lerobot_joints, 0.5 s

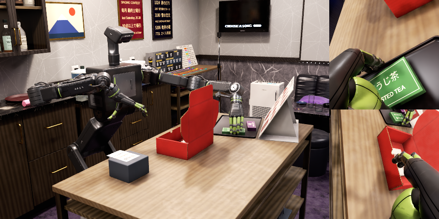R joints 92 78 -78 124 108 -66 -17, 371 -233 154, 0 -1 -100, 47 88 -1, 96, tips 15 -36 106, 21 129 107, 4 130 108, -12 131 104, -31 125 83. L joints 74 36 -64 45 101 -71 -60, 632 282 26, 0 0 -100, -48 88 0, 96, tips 15 9 124, 21 -102 125, 4 -102 125, -12 -104 122, -28 -102 104. Torso joints 347. Base. Camera 1537 -1261 592, -65 72 -25, 75 67 -3
{"right_j1.pos": 92.1, "right_j2.pos": 78.3, "right_j3.pos": -78.5, "right_j4.pos": 124.3, "right_j5.pos": 107.8, "right_j6.pos": -65.7, "right_j7.pos": -16.5, "right_grip.pos": 100, "right_thumb_x.pos": 15.2, "right_thumb_y.pos": -36.3, "right_thumb_z.pos": 106.4, "right_index_x.pos": 20.8, "right_index_y.pos": 129.4, "right_index_z.pos": 106.9, "right_middle_x.pos": 3.7, "right_middle_y.pos": 130.2, "right_middle_z.pos": 108.2, "right_ring_x.pos": -12.2, "right_ring_y.pos": 130.6, "right_ring_z.pos": 104.0, "right_little_x.pos": -30.8, "right_little_y.pos": 125.2, "right_little_z.pos": 83.0, "left_j1.pos": 73.9, "left_j2.pos": 36.0, "left_j3.pos": -64.3, "left_j4.pos": 44.9, "left_j5.pos": 101.0, "left_j6.pos": -71.3, "left_j7.pos": -60.3, "left_grip.pos": 100, "left_thumb_x.pos": 15.4, "left_thumb_y.pos": 9.2, "left_thumb_z.pos": 124.0, "left_index_x.pos": 20.8, "left_index_y.pos": -102.4, "left_index_z.pos": 125.3, "left_middle_x.pos": 4.0, "left_middle_y.pos": -102.4, "left_middle_z.pos": 125.0, "left_ring_x.pos": -12.4, "left_ring_y.pos": -103.6, "left_ring_z.pos": 122.0, "left_little_x.pos": -28.1, "left_little_y.pos": -102.0, "left_little_z.pos": 103.5, "t1.pos": 347.5, "forward.pos": 0.0, "left.pos": 0.0, "turn_left.pos": 0.0}

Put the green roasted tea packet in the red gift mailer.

{"right_j1.pos": 92.1, "right_j2.pos": 78.1, "right_j3.pos": -78.5, "right_j4.pos": 124.1, "right_j5.pos": 107.8, "right_j6.pos": -65.7, "right_j7.pos": -16.5, "right_grip.pos": 100, "right_thumb_x.pos": 14.2, "right_thumb_y.pos": -36.6, "right_thumb_z.pos": 105.7, "right_index_x.pos": 20.7, "right_index_y.pos": 129.4, "right_index_z.pos": 107.0, "right_middle_x.pos": 3.6, "right_middle_y.pos": 130.3, "right_middle_z.pos": 108.1, "right_ring_x.pos": -12.1, "right_ring_y.pos": 130.6, "right_ring_z.pos": 103.9, "right_little_x.pos": -30.7, "right_little_y.pos": 125.3, "right_little_z.pos": 82.8, "left_j1.pos": 73.3, "left_j2.pos": 35.6, "left_j3.pos": -64.4, "left_j4.pos": 44.1, "left_j5.pos": 100.9, "left_j6.pos": -71.0, "left_j7.pos": -61.0, "left_grip.pos": 75, "left_thumb_x.pos": 15.4, "left_thumb_y.pos": -3.3, "left_thumb_z.pos": 124.0, "left_index_x.pos": 20.7, "left_index_y.pos": -91.3, "left_index_z.pos": 125.6, "left_middle_x.pos": 3.7, "left_middle_y.pos": -89.9, "left_middle_z.pos": 125.6, "left_ring_x.pos": -12.4, "left_ring_y.pos": -92.6, "left_ring_z.pos": 122.0, "left_little_x.pos": -28.1, "left_little_y.pos": -96.1, "left_little_z.pos": 106.5, "t1.pos": 347.3, "forward.pos": 0.0, "left.pos": 0.0, "turn_left.pos": 0.0}
